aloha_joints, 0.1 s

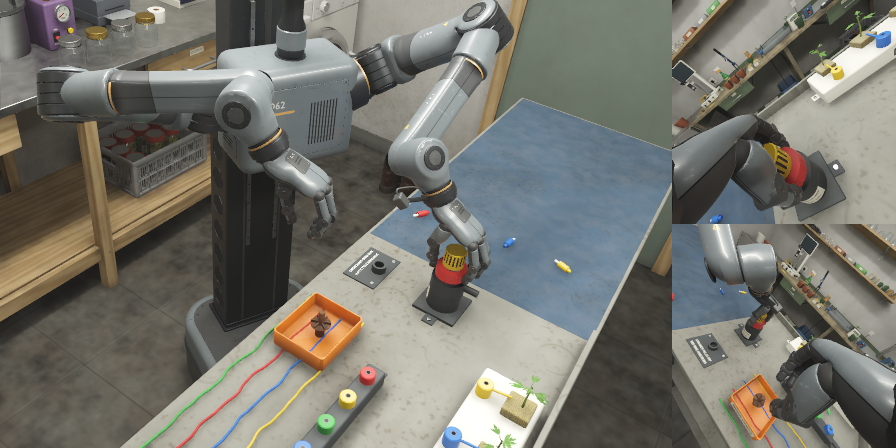R joints 85 100 -56 126 116 -64 6, 495 -201 234, 0 0 -100, 71 70 0, 26, tips 17 26 124, 25 68 125, 6 68 124, -15 69 121. L joints 125 51 -117 115 81 -69 116, 588 76 100, -1 0 -100, -87 -49 0, 52, tips 17 -12 124, 27 -80 125, 6 -82 125, -15 -77 121. Torso joints 551. Base. Camera 1234 -653 887, -65 46 -60, 51 86 10
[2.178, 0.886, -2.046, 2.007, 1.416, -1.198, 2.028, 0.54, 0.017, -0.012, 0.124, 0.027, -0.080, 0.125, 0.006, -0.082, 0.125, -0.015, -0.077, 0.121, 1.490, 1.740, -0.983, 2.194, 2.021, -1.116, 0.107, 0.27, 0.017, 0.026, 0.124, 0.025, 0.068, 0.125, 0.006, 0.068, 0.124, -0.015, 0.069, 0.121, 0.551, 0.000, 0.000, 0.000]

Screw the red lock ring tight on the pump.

[2.147, 1.067, -2.080, 2.102, 1.242, -0.901, 1.620, 0.39, 0.017, -0.026, 0.123, 0.026, -0.073, 0.124, 0.006, -0.078, 0.124, -0.015, -0.076, 0.121, 1.492, 1.736, -0.983, 2.192, 2.019, -1.120, 0.110, 0.27, 0.017, 0.026, 0.124, 0.025, 0.068, 0.125, 0.006, 0.068, 0.124, -0.014, 0.069, 0.121, 0.550, 0.000, 0.000, 0.000]
